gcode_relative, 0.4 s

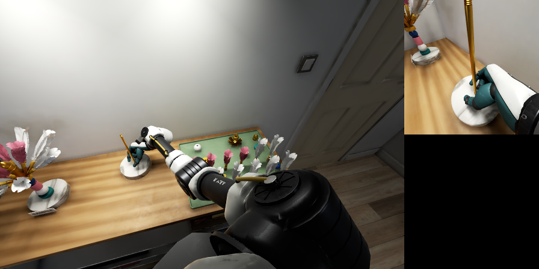R 627 -163 865, -5 64 -77, 100 6 -1, 17, tips 15 24 124, 15 69 125, 7 43 75, -10 40 66, -21 39 60. Base. Head -46 46. Camera 50 -61 1551, 48 -50 -72, -72 -70 0

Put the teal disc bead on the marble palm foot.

G91 G1 X-36.8 Y1.5 Z-0.8 A0.0 B0.0 C0.0 S6.7
